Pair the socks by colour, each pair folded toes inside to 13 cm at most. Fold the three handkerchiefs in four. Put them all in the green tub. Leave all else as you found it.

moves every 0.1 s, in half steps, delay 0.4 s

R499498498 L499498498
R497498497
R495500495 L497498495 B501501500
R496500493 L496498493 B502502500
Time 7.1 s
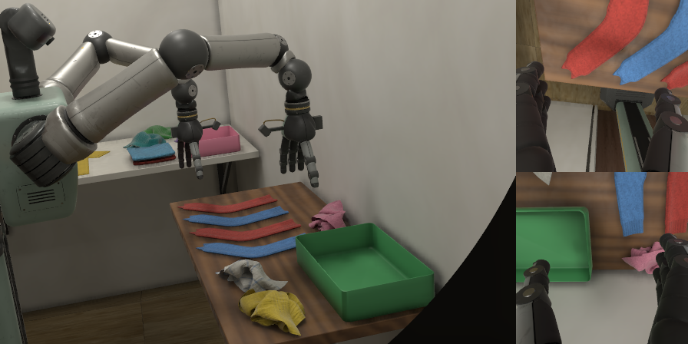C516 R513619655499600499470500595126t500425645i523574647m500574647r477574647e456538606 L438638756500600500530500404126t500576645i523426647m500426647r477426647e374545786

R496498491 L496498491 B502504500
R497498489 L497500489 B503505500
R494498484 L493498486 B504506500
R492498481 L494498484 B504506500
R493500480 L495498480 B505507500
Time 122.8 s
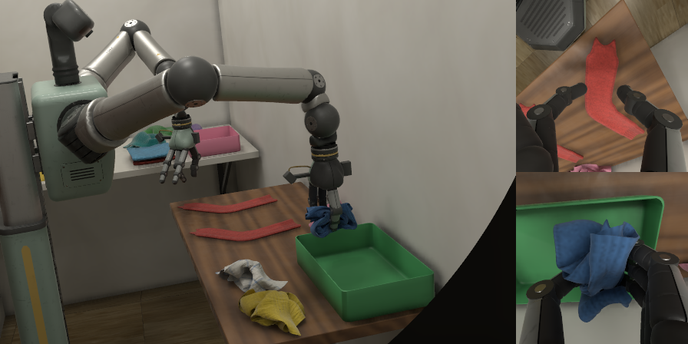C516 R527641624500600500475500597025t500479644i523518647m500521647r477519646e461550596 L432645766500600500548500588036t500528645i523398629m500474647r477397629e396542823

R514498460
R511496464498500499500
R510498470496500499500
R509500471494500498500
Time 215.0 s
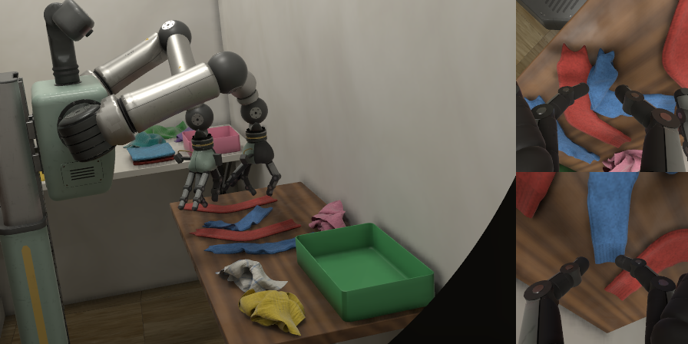C516 R486653736499600500407499537031t500475645i523603629m500524646r477601631e474557667 L451651720500600499551500586031t500525645i523399631m500476647r477398629e432543782

R495512503500504500500t500501500 L499506502
R497512503 L499506502500502500500
R495512503500502500500 L498508501
R496510501 L498508501
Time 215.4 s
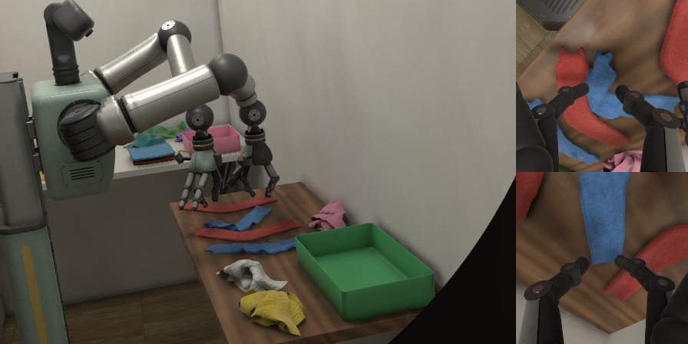C516 R485655737499600500408499540030t500475645i523603629m500523646r477603629e474559668 L451652720500600499552500585031t500526645i523399631m500476647r477398629e432543783

R498510501500502500500 L498506501
R498510501 L498506499
R496510501502502499500m500499500 L498506499500502500500
R498508499502502499500 L498506499
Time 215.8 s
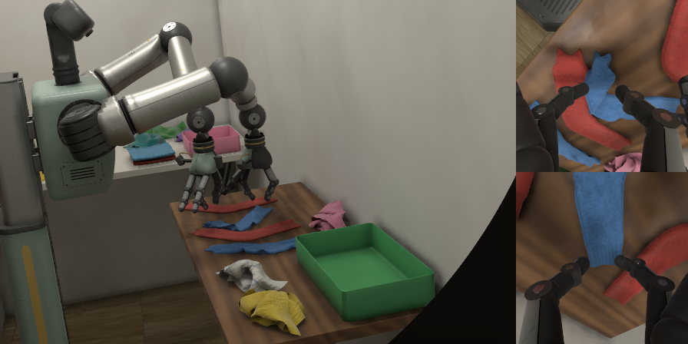C516 R484658738499600500409499542029t500476645i523603629m500523646r477603629e474561669 L451654721500600499553501585031t500526645i523399631m500476647r477398629e433545783

R498508499500502500500 L498506499
R498506499 L498504499
R498504499500502500500 L498502501
hold
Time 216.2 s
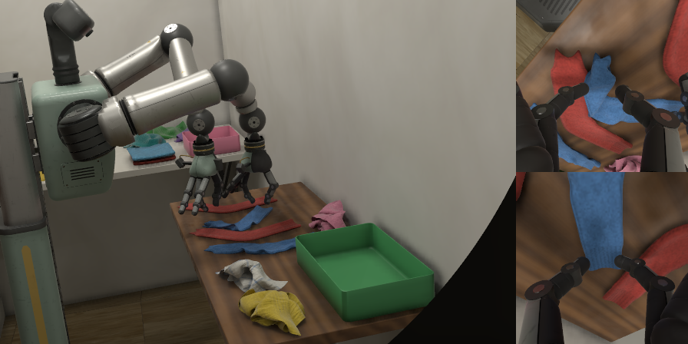C516 R484660738500600501410499543029t500476645i523603629m500522646r477603629e474562669 L451655721500600499554501584031t500526645i523399631m500476647r477398629e433546783

L498500499
hold
hold
hold
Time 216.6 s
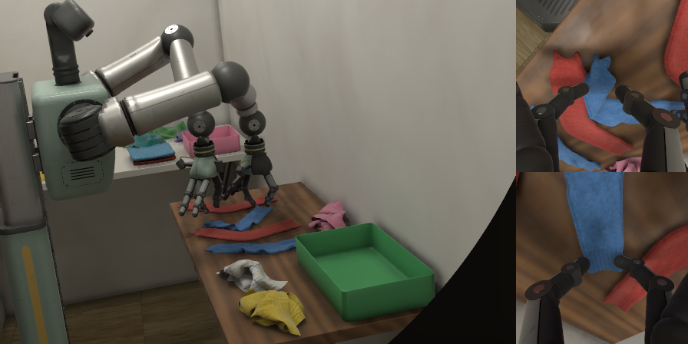C516 R484662738499600500411499545028t500476645i523603629m500522646r477603629e475563670 L451657721500600499554501584031t500526645i523399631m500476647r477398629e433546783

hold
L499498498
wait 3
R498500499 L498504499
R498502499t500501500 L498508499t500499500m500501500
R498506499 L499512498
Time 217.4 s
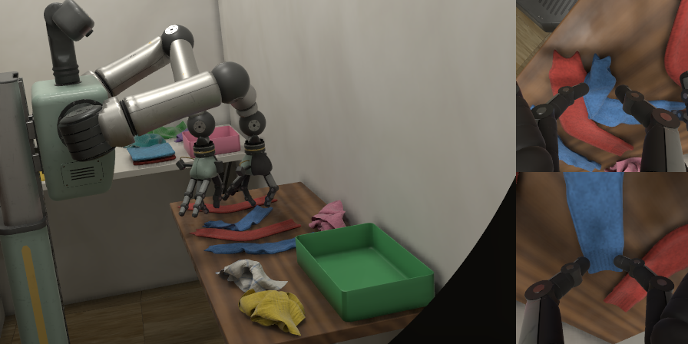C516 R484662738499600500411499545028t500476645i523603629m500522646r477603629e475563670 L451657721500600499554501584031t500526645i523399631m500476647r477398629e433546783

R498506499 L499512498t500498500i500498498m500502500
R498506501 L497514497
R498506501m500499500 L497516497t500498500m500502500
R498508499 L496518499t500496499i500499499m500505499r500501501
R500508500 L498518499t500498500i500498498m500502500r500499500
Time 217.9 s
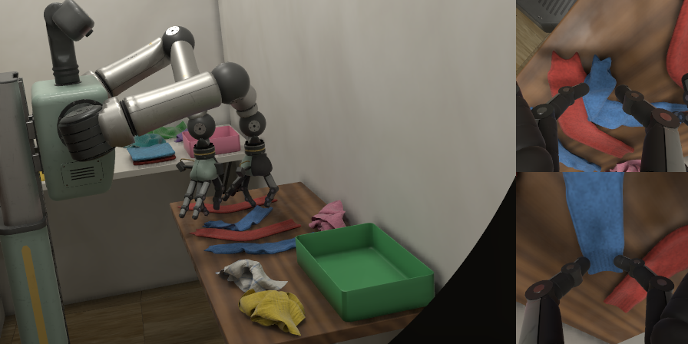C516 R484663738499600500411499545027t500477645i523603629m500522646r477603629e475564670 L451659721500600499554501584029t500525645i523399631m500477647r477398629e434548782

R499506502 L499516498i500497497
R498506501t500501500 L499514498t500499500i500498498
R498504499t500504499i500499501m500496499r500499501 L497512497i500496497
R498502499t500507498i500495504m500491497r500496504 L497508497
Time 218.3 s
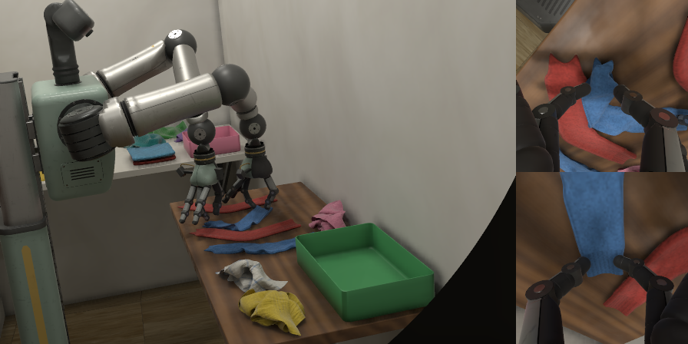C516 R484664738499600500411499545027t500477645i523603629m500521646r477603629e475565670 L450663721500600499554501584024t500522645i523400631m500481647r477398629e436551782

Rt500508497i500494505m500488496r500494505 L498504499i500498498
R498500499t500505499i500494505m500493499r500494505
Rt500496502i500504497m500507503r500503497
Rt500494502r500505496
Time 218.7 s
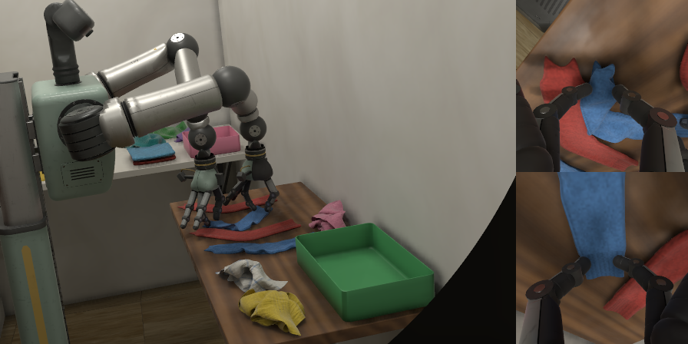C516 R484666739499600500411499545023t500479645i523602629m500519646r477602629e475566671 L450666720500600499554501584023t500521645i523399630m500481647r477397629e437553781

hold
hold
hold
hold
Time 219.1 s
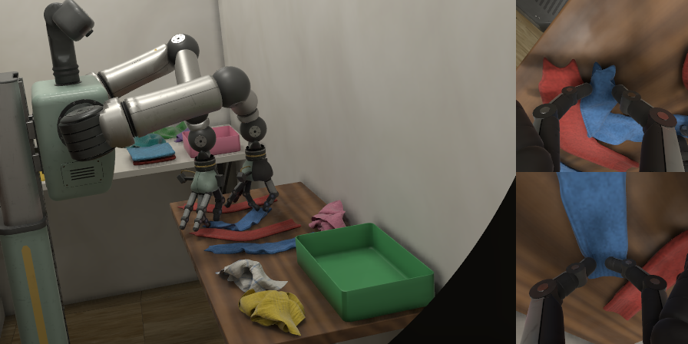C516 R484666739499600500411499545015t500482644i523600632m500515646r477600632e475566671 L450666720500600499554501584023t500521645i523397629m500481647r477397629e437553781

hold
R498500499 L498502499
R498502499
R498504499 L498504499
R498504499 L498504499
R498504499 L498504499
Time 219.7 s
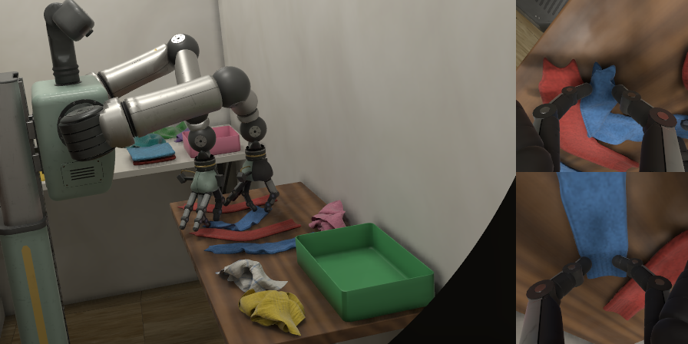C516 R484666739499600500411499545024t500478645i523603629m500520647r477603629e475566671 L450666720500600499554501584023t500521645i523397629m500480647r477397629e437553781

R499504498m500501500 L498504499
L498504499
L498504499
hold
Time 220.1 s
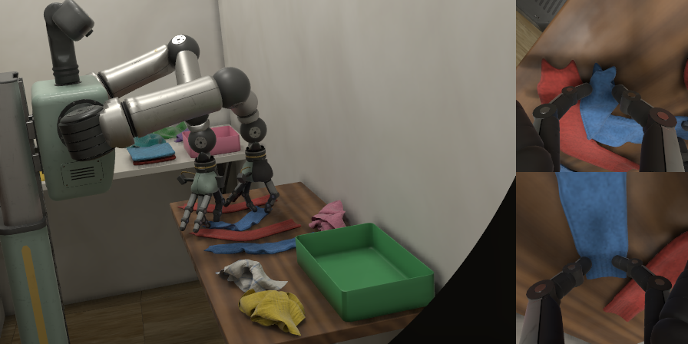C516 R484667739499600501411499545024t500478645i523603629m500520646r477603629e475567671 L450667720500600499554501584023t500521645i523397629m500481647r477397629e437554781

R498504499t500501500m500499500
Rt500503499i500499500m500496499 Lt500496499i500501501m500505499r500502502
Rt500507498i500497503m500490497r500497503 Lt500492498i500506505m500511497r500505505
Rt500509497i500494505m500487495r500493506 L499504502t500490497m500514495r500506505
Rt500508498i500494505r500492506 Li500506505r500507505
Ri500494505m500495499r500493506 Lt500496499i500506505m500503499r500506505
R497502497t500501501i500494505m500501502r500494505 Lt500499501i500506505m500499502r500507505
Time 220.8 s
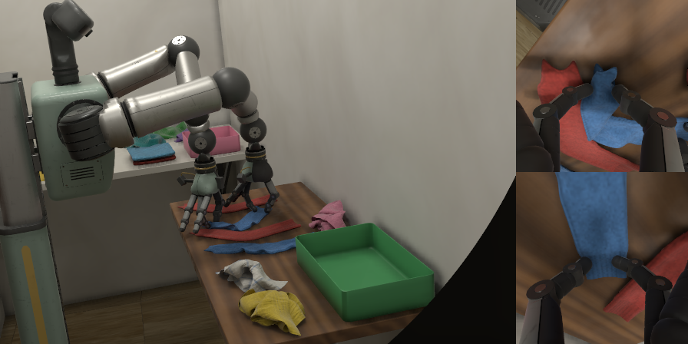C516 R484667739500600501411499545020t500480644i523601630m500518646r477602629e475567671 L450668720500600499554501584018t500520645i523398630m500484646r477398629e437555781

Rt500499502i500493505m500504503r500493504 Lt500500501i500507505m500497502r500507504
Rt500498502i500498501r500498501 L498502499t500501501i500501501m500497502r500502502
R498504499i500502499m500503502r500503498 L498504499i500497498r500501501
Ri500502498r500508494 Li500496497m500498501r500498499
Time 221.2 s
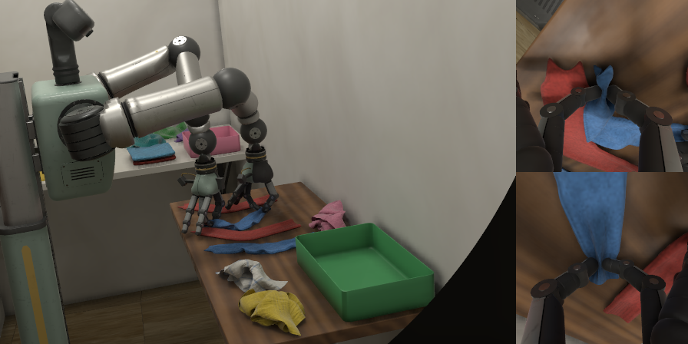C516 R484668739499600500411499545002t500487642i523595635m500507642r477594636e475567671 L450668720500600499554501584003t500513643i523405636m500493643r477405636e437555781

Ri500501499m500503501r500509493 Li500495496m500497501r500497497
R499504498i500502498m500503501r500504497 Lt500501501r500495496
Rt500497502i500505497m500504502r500504497 L498502499t500502501m500496501r500494495
Rt500496502i500508494r500510492 Li500493494m500496502r500492494
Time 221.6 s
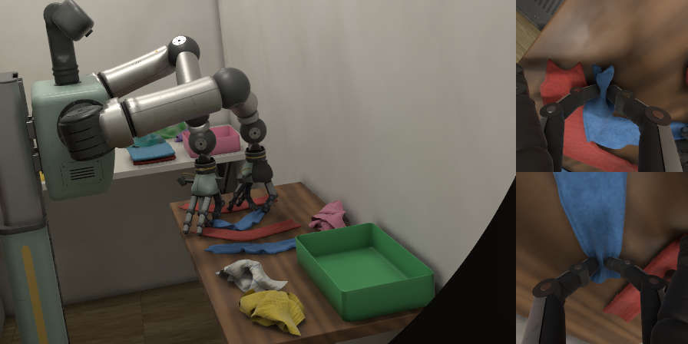C516 R484667739500600501411499545005t500487643i523592637m500510644r477589640e475567671 L450668720500600500554500584005t500513643i523407637m500491644r477410639e437555781

Ri500508494m500504502r500508493 Li500493494m500496502r500492494
R498502499t500497502r500509493 Lt500501501i500493494m500498502
Rt500501500i500502498m500498499r500505496 L498504499t500499500m500501500r500499499
R499504498t500505498i500497502m500492497r500501499 Lt500496499i500500499m500507498r500503502
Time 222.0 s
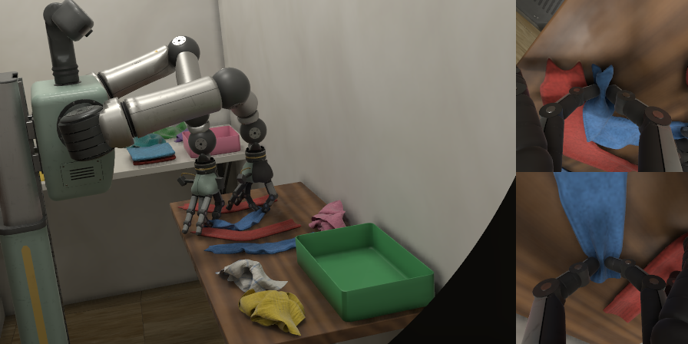C516 R484667739500600501411499545006t500487643i523596635m500511645r477592638e475567671 L450668720500600500554500584006t500514644i523405636m500489645r477404635e437555781

Rt500507498i500494505m500489496r500496503 Lt500492498i500505504m500511496r500506505
Rt500506498i500493505m500491497r500494505 L498502499i500508506r500506505
Ri500495504m500492497r500494505 Lt500493498i500506504m500509497r500506505
Ri500497502m500491497r500493505 Li500503502m500509496r500506505
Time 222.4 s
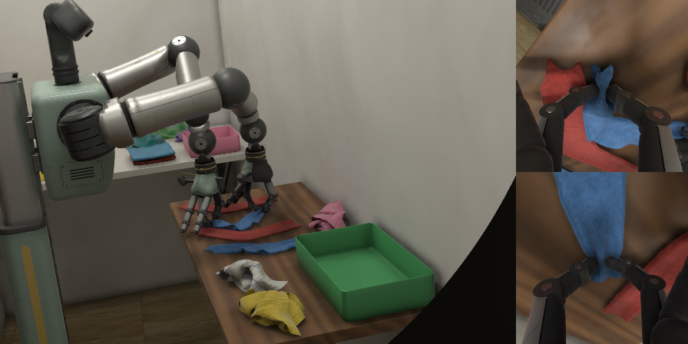C516 R484667739500600501411499545003t500488643i523599632m500509644r477600632e475567671 L450668720500600499554500584004t500513644i523399631m500491645r477399631e437555781

Rt500506498i500499501 Lt500493498r500507505
Li500498499m500510496r500506504
Ri500498501r500496502 L498504499i500498499
Ri500499501r500495503 Lt500492497r500504502
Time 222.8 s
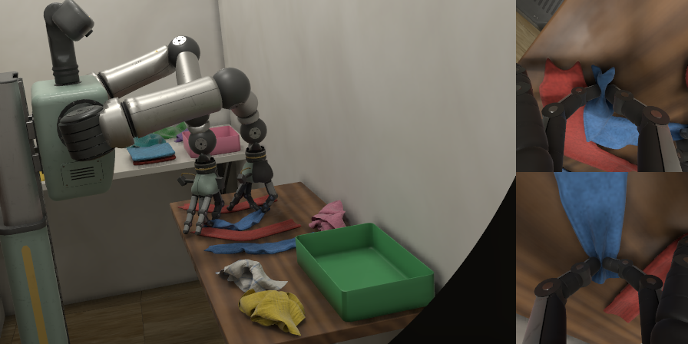C516 R485667739500600501411499545001t500489643i523590639m500508644r477594637e475567671 L450668720500600500554500584001t500512644i523412640m500493645r477405636e437555781

Ri500499501r500495503 Lr500504502
Ri500498501m500491496r500495503 L499502498r500504502
Ri500500499 Lr500504502
Ri500501499r500498501 Lr500504502
Lr500504502
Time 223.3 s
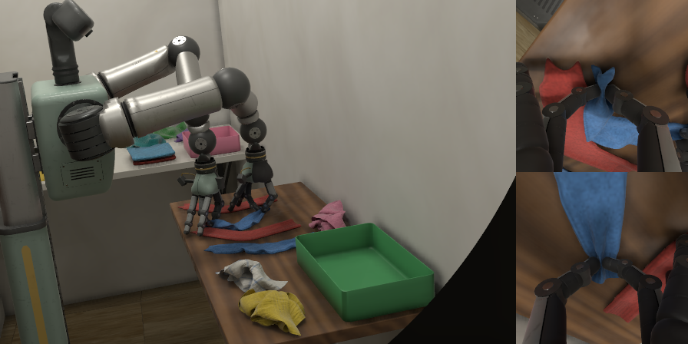C516 R484667739500600501411499545000t500489643i523589640m500507644r477586641e475567671 L451668720500600500554500584001t500511644i523412640m500492645r477414641e437555781

Lr500503501
Rr500499500 Lr500503501
Lr500503501
Rr500499500
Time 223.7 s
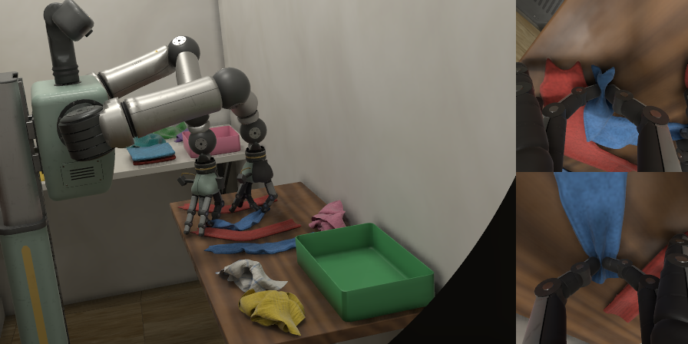C516 R484667739500600501411499545000t500489643i523584643m500507644r477581644e475567671 L451668720500600500554500584001t500511644i523412640m500492645r477421645e437555781

Rr500498501
Rr500497501
hold
R498500499 L496500499
R498494499500502500500 L496492499
R500484500500504500500 L496484499500498500500
R502474499500506500500 L494476498
R502470499500508500500t500507498 L495472497500498500500
R503468497500508500500 L495468497500496500500
R503468497500508500500 L495468497
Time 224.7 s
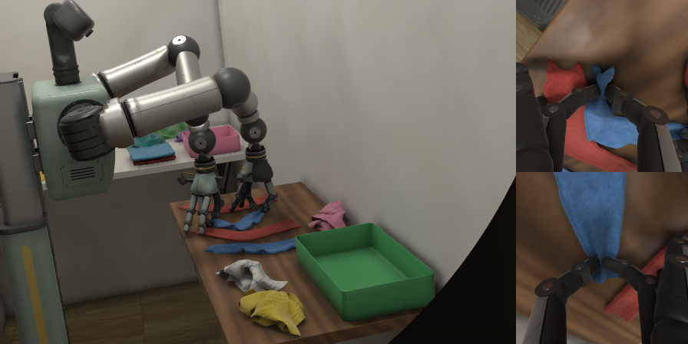C516 R485666739500600500411499546000t500489643i523584643m500507644r477578645e475566671 L450667720500600500553500585001t500511644i523412640m500492645r477422645e437554781

R505466497500510500500m500490496 L495468497500498500500
R505466495500510500500t500507497e492468500 L495468497500496500500
R508468494500510500500e491466502 L493468496500496500500
R506470491498510499500m500489495e494476498 L493472496500496500500
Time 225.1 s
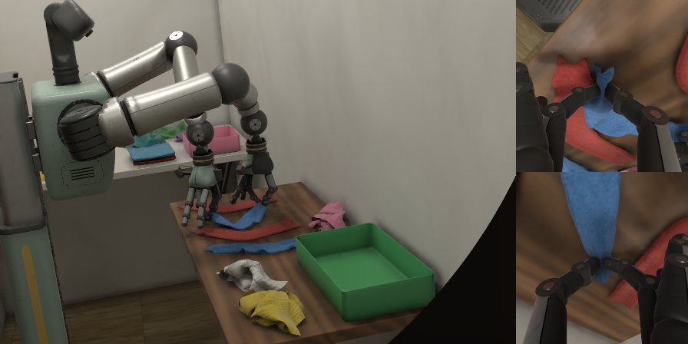C516 R486660739500600501414499551000t500490644i523584643m500508645r477578645e474563670 L449660720500600499552501586001t500511644i523412640m500492645r477422645e435550782

R506476491500510500500e499490496 L493476496502496501500
R509480490500514500500e500494494 L493480496502496501500
R512484485500520500500e500492492 L494484492500496500500
R513486481500524500500e499486489 L494486490500494500500
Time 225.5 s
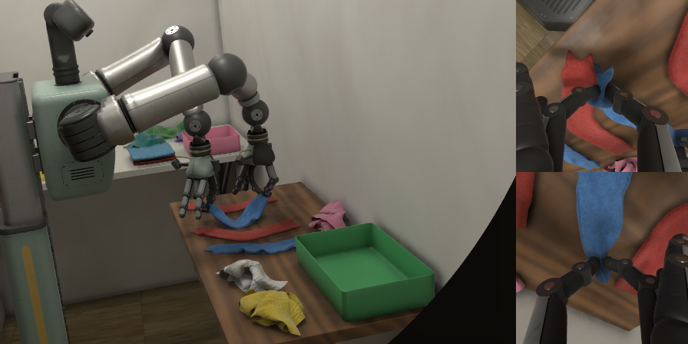C516 R487653737500600500418500558000t500490644i523584643m500508645r477578645e473557669 L448654719500600499549501587001t500511644i523412640m500492645r477422645e433546783

R515486475500524500500e500484485 L497486487500492500500
R516486469500524500500e504490478 L498486485500494500500
R520488464500524500500e507498473 L498488483500494500500
R520492462500524500500e508502471 L499492479500494500500
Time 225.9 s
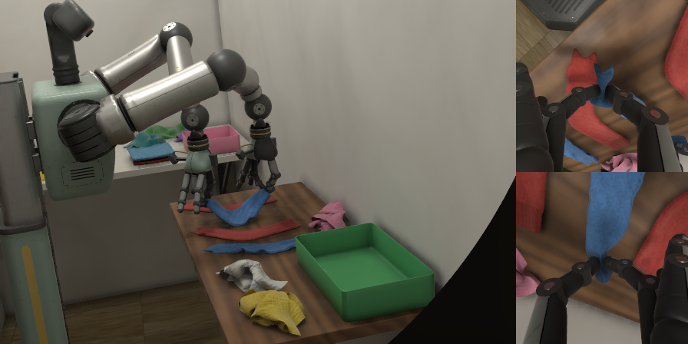C516 R490650734499600500427500568000t500490644i523584643m500508645r477578645e473554666 L447650718500600500546500589001t500511644i523412640m500492645r477422645e433544782

R521492458500522500500 L499492479500494500500
R520492456500520500500 L499492479500494500500
R519494457500520500500 L499494479500494500500
R518496461498518499500 L499496479500496500500
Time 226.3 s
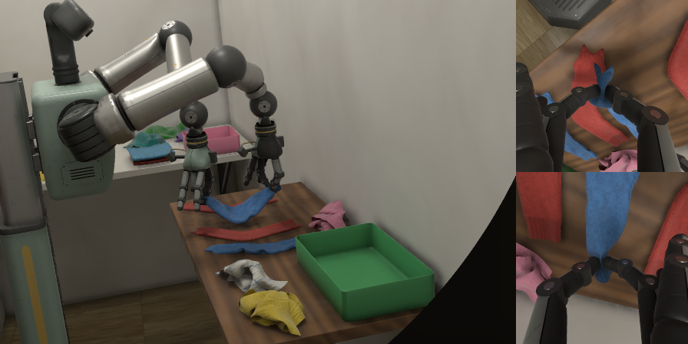C516 R494647727499600500440499580000t500490644i523584643m500508645r477578645e474553660 L447648714500600500542500591001t500511644i523412640m500492645r477422645e433543779

R516496463498516499500 L501496482500496500500
R515496467500516500500 L500496484498496499500
R511498472500512500500e499492481 L500498485498496499500
R508498477500508500500e497488489 L499500489
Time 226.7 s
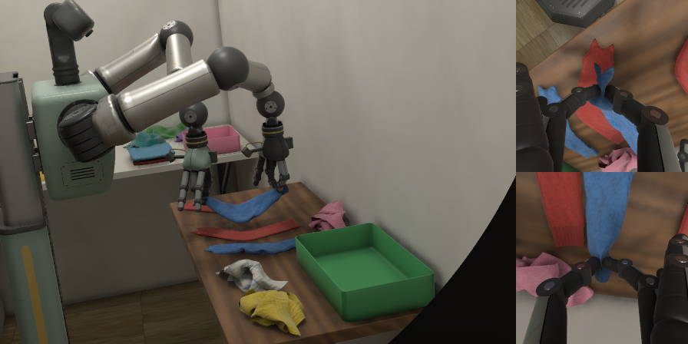C516 R499646718499600500453500588000t500490644i523584643m500508645r477578645e476553652 L448647710499600500538500592001t500511644i523412640m500492645r477422645e434543775

R503498490500504500500 Lm500511495
L498498499
hold
hold
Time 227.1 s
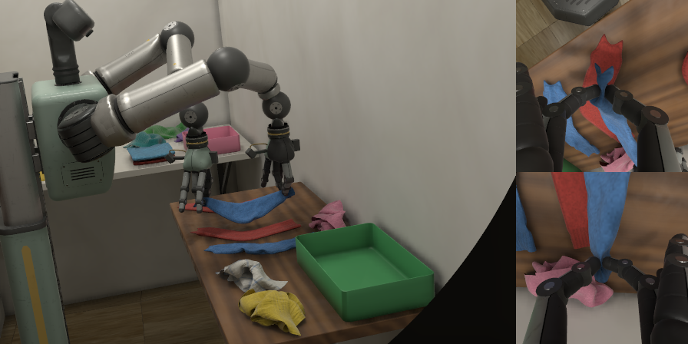C516 R502646712499600500461499592000t500490644i523584643m500508645r477578645e475551647 L448647706499600499536501593001t500511644i523412640m500492645r477422645e435543773

hold
hold
R501498490499500498500 L500498492
R504498478 L503498482
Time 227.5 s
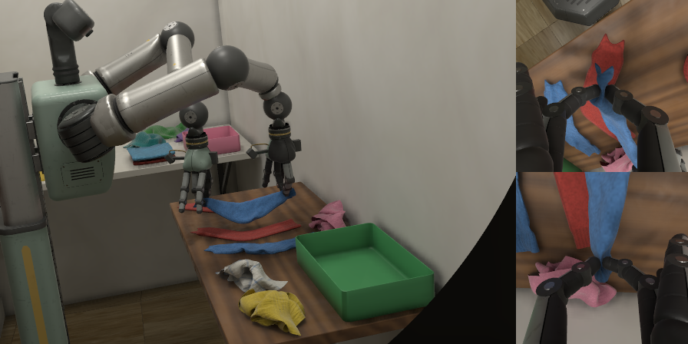C516 R502646712499600500462500592000t500490644i523584643m500508645r477578645e475551647 L448647706500600499536501593001t500511644i523412640m500492645r477422645e435543773

R506498470498502499500 L503500474498498499500e504498478
R507498467 L503500472496498499500e503500480
R507498467496500499500 L506498470e506506483
R507498465496500499500 L506498470496500499500e507510481
R507500465496500499500 L506500469496500499500e507508481
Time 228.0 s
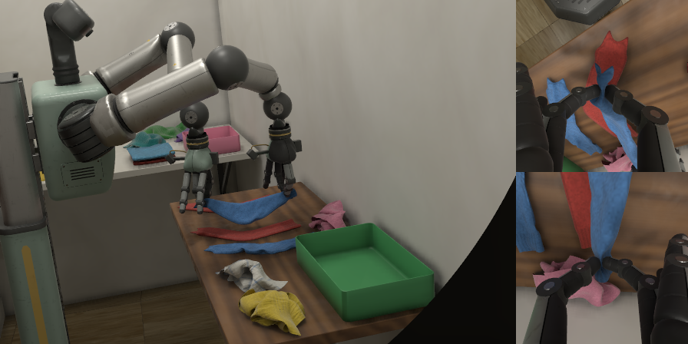C516 R503646708500600499462501593000t500490644i523584643m500508645r477578645e475551644 L449647703500600499535501594001t500511644i523412640m500492645r477422645e436543770

R510500461496502499500 L507500467494498498500e507510479
R511498459496502499500 L505500464
R509498457496500499500 L505500464494500498500
R509500457496500499500 L506500462494500498500
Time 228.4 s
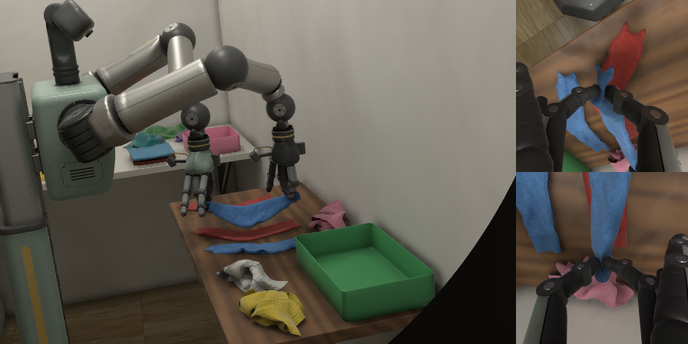C516 R505646700500600497462503593000t500490644i523584643m500508645r477578645e475551639 L451647696500600496535504594001t500511644i523412640m500492645r477422645e437544766

R509500459496502499500 L507500465494498498500
R511500459494502500500 L507500465494498498500
R510500461494502500500 L507500467494500498500
R508500463494502498500 L506500469494500498500
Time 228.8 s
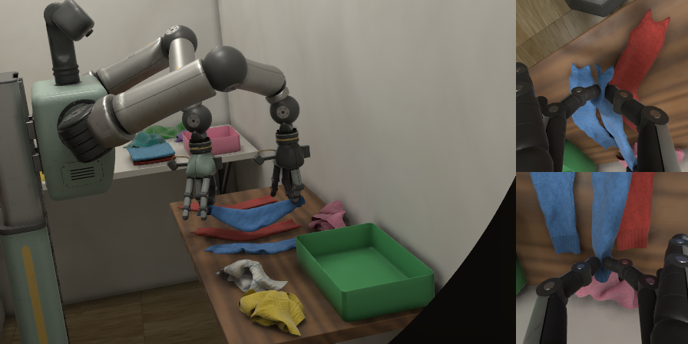C516 R508647691501600494463506593000t500490644i523584643m500508645r477578645e475550634 L452647688501600493534507594001t500511644i523412640m500492645r477422645e438546761

R508500463494500498500 L506502469494498500500
R507502465494500498500 L506502469494498500500
R509502467494502498500e498498493 L506502470494498498500
R508502471494502498500e497496495 L505502474492498498500
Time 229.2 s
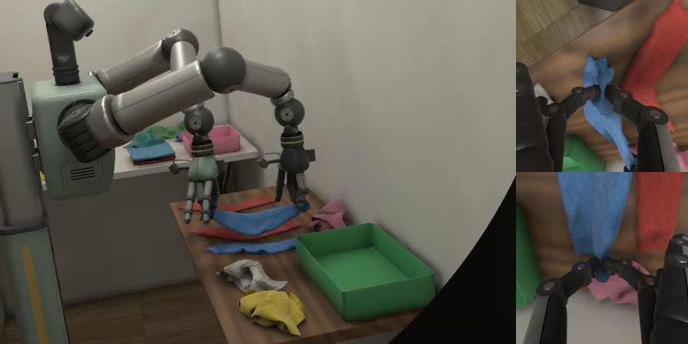C516 R511647682501600491465509593000t500490644i523584643m500508645r477578645e474550630 L454648681501599489534510594001t500511644i523412640m500492645r477422645e439548757

R505500472494502498500 L504502478492500498500
R504502478494502498500 L503504482494500498500
R503504480494500498500 L503504482494498498500
R502504484494500498500 L502504486494498498500
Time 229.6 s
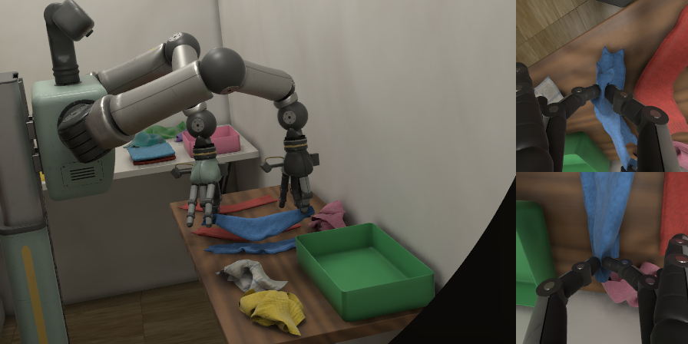C516 R513648674502599487465513593000t500490644i523584643m500507645r477578645e473550627 L456648674502599484532515594001t500511644i523412640m500492645r477422645e440551754

R501502488494502498500 L501504490492498500500
R500504494494502498500 L500504494492498500500e502506509
R499504498 L499504498
R498506499498502499500 L498506501
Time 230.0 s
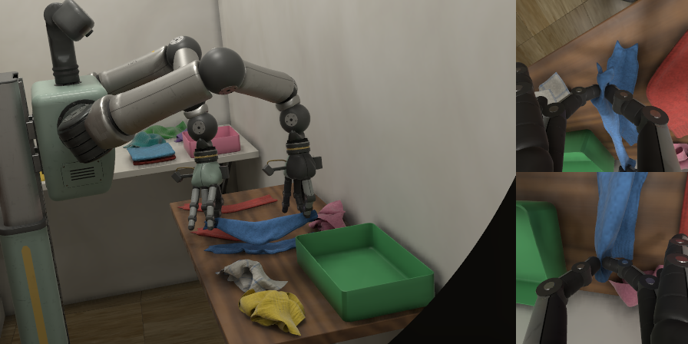C516 R514649670502598483466517592000t500490644i523584643m500507645r477578645e473550627 L457650670503598480531518593001t500511644i523412640m500492645r477422645e441553753

R498510499500502500500 L498512501500498500500
R499516502502502501500 L498516501
R499518504 L497518503502498501500
R497518505502500499500 L497518503504498501500
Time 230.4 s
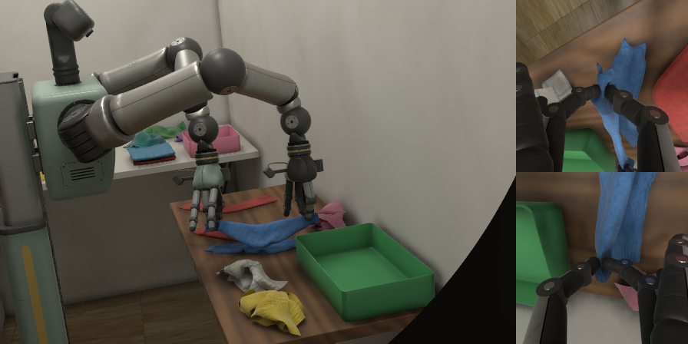C516 R514650668502598480467520592000t500490644i523584643m500507645r477578645e474551628 L458651669503597476531522593001t500511644i523412640m500492645r477422645e441554754

R497518505504500499500 L499518504
R497516503 L498518506502496501500
R498516506502502501500 L498516506504496501500
R498514508504502499500 L498512506506498502500
